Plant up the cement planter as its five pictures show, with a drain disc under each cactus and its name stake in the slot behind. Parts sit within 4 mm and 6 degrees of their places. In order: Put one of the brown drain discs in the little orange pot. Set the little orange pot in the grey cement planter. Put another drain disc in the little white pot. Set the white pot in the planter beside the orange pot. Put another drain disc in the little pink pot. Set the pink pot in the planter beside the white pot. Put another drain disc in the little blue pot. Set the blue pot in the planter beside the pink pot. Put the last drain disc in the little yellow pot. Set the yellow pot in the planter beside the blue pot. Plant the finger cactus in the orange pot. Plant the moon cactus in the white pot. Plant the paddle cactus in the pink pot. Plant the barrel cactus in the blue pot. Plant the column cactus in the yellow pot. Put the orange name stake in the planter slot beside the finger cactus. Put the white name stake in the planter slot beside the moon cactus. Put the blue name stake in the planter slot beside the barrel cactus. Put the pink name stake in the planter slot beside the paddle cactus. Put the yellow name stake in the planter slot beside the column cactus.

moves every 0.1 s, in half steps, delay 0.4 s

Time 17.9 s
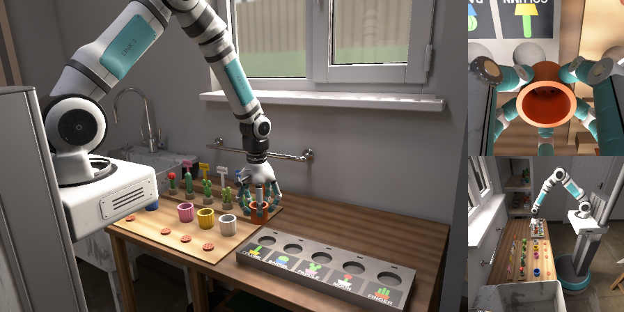C518 R513618490500600500500500600051t500467647i532490647m520527647r480527647l469490646e468469457

R584500436
R581500436
R581502436
R581502436
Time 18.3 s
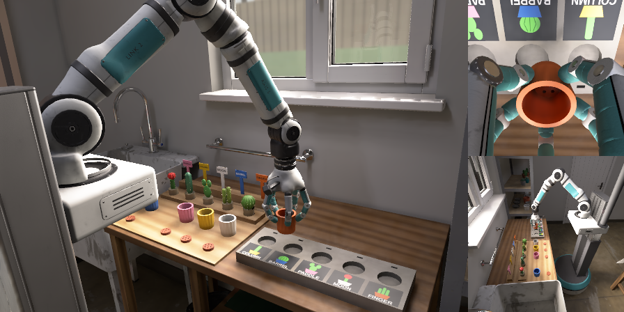C518 R532618476500600500500500600051t500467647i532490647m520527647r480527647l469490646e478472449

R581502436
R581500436
R581500436
R581500436
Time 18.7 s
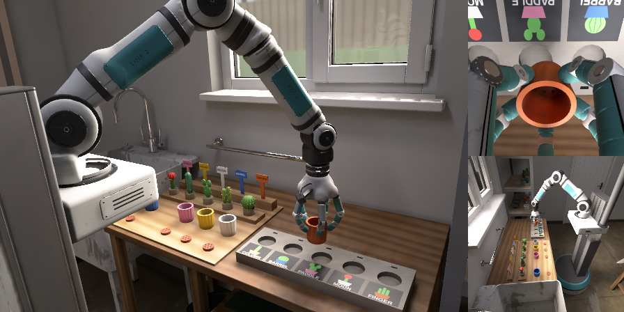C518 R550619462499600500500500600051t500467647i532490647m520527647r480527647l469490646e486479441

R581502436
R577504437
R568506443
R544518464
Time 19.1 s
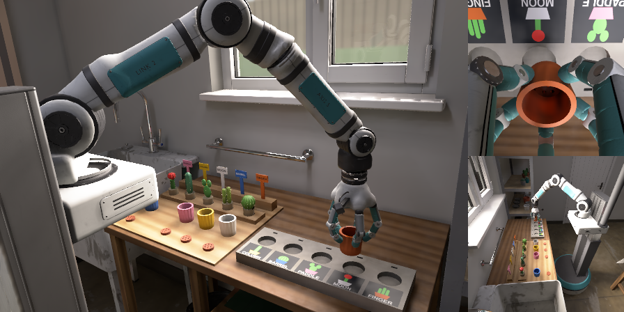C518 R569620448499600500500500600051t500467647i532490647m520527647r480527647l469490646e494488433

R518528487
R503520497
hold
R497496500
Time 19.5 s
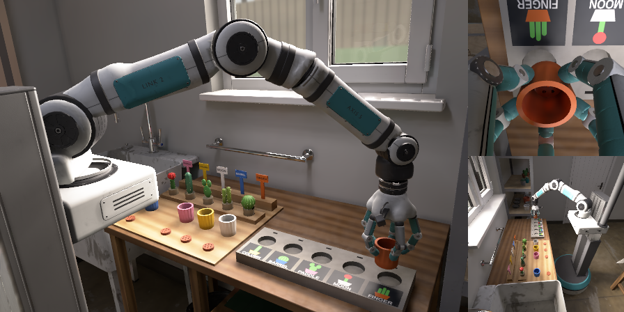C518 R586622435499600500500500600051t500467647i532490647m520527647r480527647l469490646e501501426

hold
hold
hold
R496496502
